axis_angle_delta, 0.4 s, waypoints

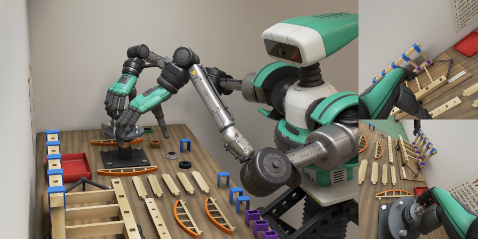R 564 -308 1015, 3 2 -100, 65 76 3, 43, tips 15 17 125, 21 75 125, 4 75 126, -12 74 122, -28 77 109. L 583 110 1094, 0 0 -100, -100 0 0, 96, tips 15 12 123, 21 -106 124, 4 -106 125, -13 -107 122, -28 -104 102. Base. Camera 819 1328 1541, -25 -92 -31, -97 25 2

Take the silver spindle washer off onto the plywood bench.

right position: 0.0 0.0 0.4; gripper: 2.6; thumb: 0.0 1.1 -0.2; index: 0.0 -0.6 0.0; middle: 0.0 -0.4 -0.2; ring: 0.0 -0.3 0.0; little: 0.0 -0.5 0.0
left position: 0.0 0.0 0.0
base: 0.0 0.0 0.0
